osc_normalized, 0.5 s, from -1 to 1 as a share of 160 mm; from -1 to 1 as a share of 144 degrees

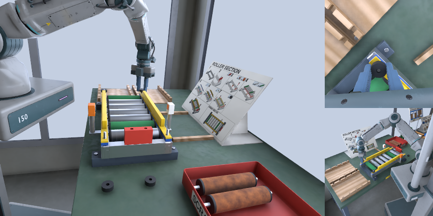R 411 428 96, -1 1 -100, 95 -30 -1, 27. Base. Camera 601 -544 367, -7 94 -34, 99 11 9

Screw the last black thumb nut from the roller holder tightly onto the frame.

[-0.001, 0.002, -0.001, -0.003, 0.004, -0.425, 0.60, 0.000, 0.000, 0.000]
